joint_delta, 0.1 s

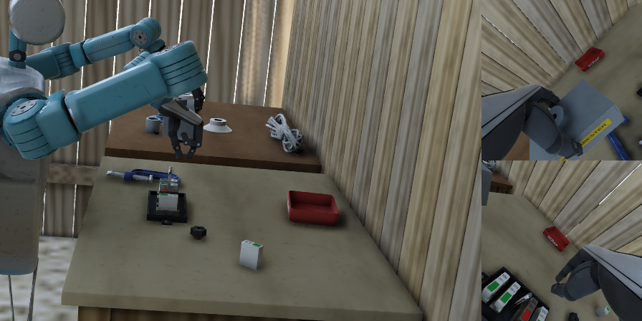R joints 132 23 -103 119 -102 92 -66, 480 -81 1030, 5 -1 -100, 94 -34 5, 0, tips 15 36 125, 16 58 126, 6 44 72. L joints 104 48 -68 99 78 -81 29, 580 209 1074, 0 0 -100, -93 37 0, 75, tips 15 -3 125, 21 -92 126, 4 -93 125. Torso joints 233. Camera -271 -1765 1511, 46 85 -25, 89 -44 11

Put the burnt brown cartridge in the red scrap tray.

R495499497506497499508508t500493500i499507500m500500502 L501500500500500499500485t501467497i499522500m500512499
